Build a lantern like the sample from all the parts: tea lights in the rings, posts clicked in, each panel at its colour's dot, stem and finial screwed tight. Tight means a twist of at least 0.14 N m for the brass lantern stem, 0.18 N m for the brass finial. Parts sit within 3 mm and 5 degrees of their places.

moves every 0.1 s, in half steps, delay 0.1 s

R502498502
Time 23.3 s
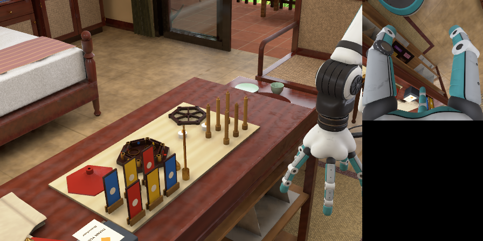C529 R575652453500600500427500432158t500410647i585472647m553573647r447573647l415472647e636526506

B500502500
B501507501
B503514503
B504521504
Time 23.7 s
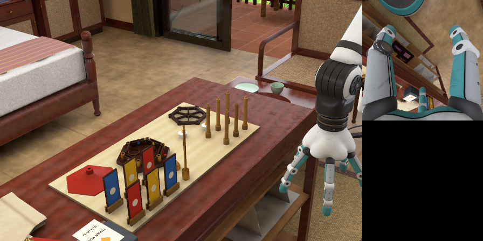C529 R574652452500600500427500431158t500410647i585472647m553573647r447573647l415472647e635526505

B505528505
B506534506
B508539507
B509544507
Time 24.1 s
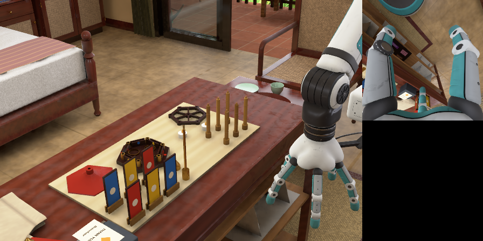C529 R563652440500600500429500430158t500410647i585472647m553573647r447573647l415472647e621526495

B510549507
B512554508
B513557509
B513559509
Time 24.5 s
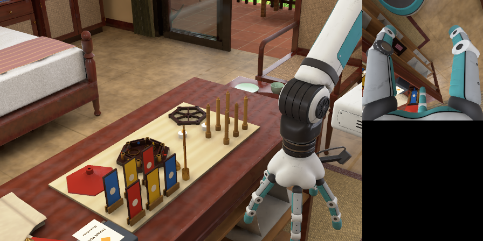C529 R546651425500600500431500428158t500410647i585472647m553573647r447573647l415472647e601527480

B511560510
B509561512
B510561514
B511560514
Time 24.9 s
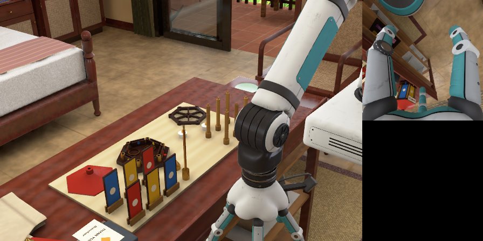C529 R526652403500600501433500426158t500410647i585472647m553573647r447573647l415472647e580527463

B510558512
B509555509
B508552508
B508549508
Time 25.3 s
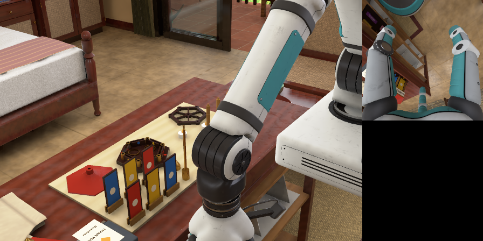C529 R511652389500600500435500424158t500410647i585472647m553573647r447573647l415472647e566526451

B508544507
B507539506
B506533505
B505527505
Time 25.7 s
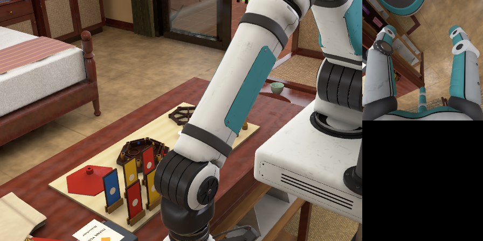C529 R498652374500600500437500423158t500410647i585472647m553573647r447573647l415472647e550527437

B504520504
B502513503
B501506501
hold
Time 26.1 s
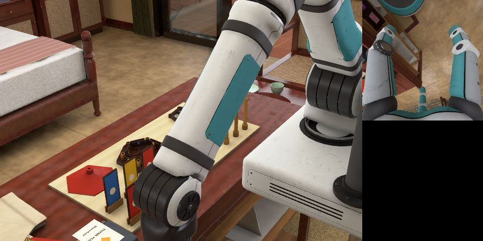C529 R493652368500600500437500422158t500410647i585472647m553573647r447573647l415472647e543527430

hold
hold
hold
B501501500
R499500504 B504506500
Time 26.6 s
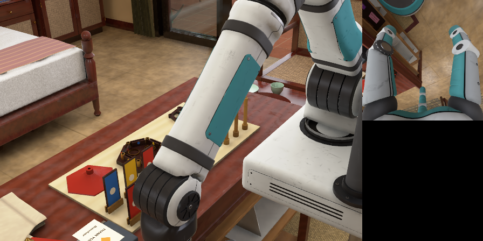C529 R493652368500600500437500422158t500410647i585472647m553573647r447573647l415472647e543527430

B508512500
B508511500
hold
hold
